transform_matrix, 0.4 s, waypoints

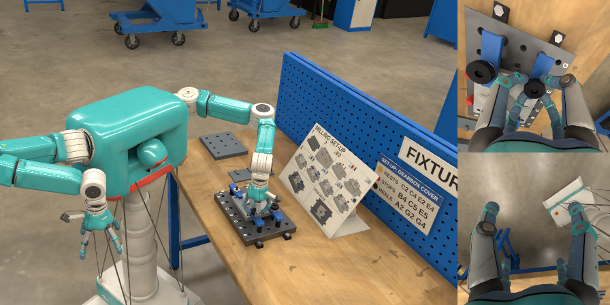R 289 -360 166, -1 0 -100, -17 98 0, 126, tips 0 -73 123, 72 0 123, 0 72 123, -72 0 123. L 509 155 96, 0 0 -100, 65 -76 0, 31, tips 0 23 123, 21 0 124, 0 -22 124, -24 0 123. Base. Camera 1128 -865 1079, -51 68 -53, 77 63 6
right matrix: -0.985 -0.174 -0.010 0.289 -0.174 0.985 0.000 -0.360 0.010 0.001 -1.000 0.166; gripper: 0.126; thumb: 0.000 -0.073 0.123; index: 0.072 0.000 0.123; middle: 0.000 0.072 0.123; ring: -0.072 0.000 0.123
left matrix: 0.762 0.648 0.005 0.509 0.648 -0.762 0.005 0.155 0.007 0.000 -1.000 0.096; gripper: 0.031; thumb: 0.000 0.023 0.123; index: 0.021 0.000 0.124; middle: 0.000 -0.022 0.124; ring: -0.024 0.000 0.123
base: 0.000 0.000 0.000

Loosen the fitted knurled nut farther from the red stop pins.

right matrix: -0.985 -0.170 -0.001 0.288 -0.170 0.985 0.002 -0.360 0.001 0.002 -1.000 0.166
left matrix: 0.760 0.650 0.006 0.509 0.650 -0.760 0.004 0.155 0.007 0.001 -1.000 0.096; gripper: 0.012; thumb: 0.000 -0.004 0.109; index: -0.011 0.000 0.102; middle: 0.000 0.012 0.102; ring: 0.010 0.000 0.104
base: 0.000 0.000 0.001
